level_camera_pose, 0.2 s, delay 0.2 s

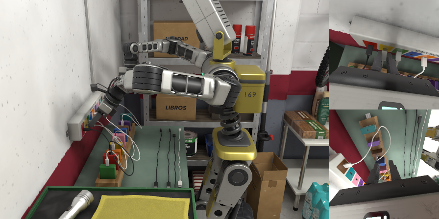R -164 436 1400, -1 98 -17, 100 0 -2, 27. L -292 476 1104, -64 77 1, 1 0 100, 15. Base. Camera 703, 0 35 93, 100 0 0
R459609600499598483600500498027 L427619526436577501501500600015 B500500500

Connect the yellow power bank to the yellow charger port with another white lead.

L422619526434575501502500600000
